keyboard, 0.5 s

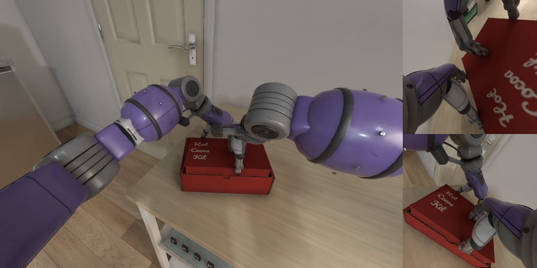R 91 333 341, 0 100 -2, -1 2 100, 68, tips 15 7 125, 21 87 125, 4 92 125, -13 85 121. L 59 376 481, 1 96 26, -100 0 2, 96, tips 15 12 123, 21 -107 124, 4 -106 125, -13 -107 122. Base. Camera 1197, 0 60 80, 100 0 0

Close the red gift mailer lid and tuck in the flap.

R> f14 s2 k6 z3 thumb 0 -15 0 index 0 10 0 middle 0 2 0 ring 0 8 0 L> index 0 1 0
